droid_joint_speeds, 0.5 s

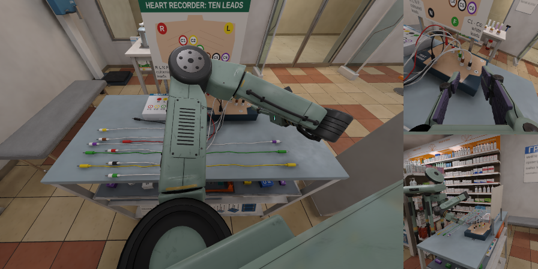R joints 14 115 94 120 -58 -115 44, 560 -412 1002, 91 -3 -41, 6 -97 22, 45. Torso joints 619. Base. Camera 228 -28 1344, 60 -23 -76, -36 -93 0

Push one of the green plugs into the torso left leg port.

[0.03, -0.09, -0.37, -0.23, -0.77, 0.12, -0.70, 0.60, 0.001, 0.000, 0.000, 0.000]
